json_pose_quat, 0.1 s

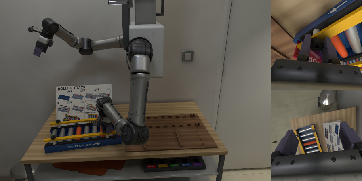R 635 -90 540, 50 0 -87, 0 -100 0, 94. L 244 132 105, 0 0 -100, 79 -61 0, 27. Base. Camera 95 1270 810, -2 -93 -37, -100 4 -3
{"right": {"position": [0.635, -0.090, 0.540], "rotation": [0.001, -0.966, 0.002, -0.258], "gripper": 0.094}, "left": {"position": [0.244, 0.132, 0.105], "rotation": [0.000, 0.898, 0.439, -0.001], "gripper": 0.027}, "base": [0.000, 0.000, 0.000]}

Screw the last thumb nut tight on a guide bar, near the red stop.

{"left": {"rotation": [0.000, 0.975, 0.221, -0.001], "gripper": 0.024}}
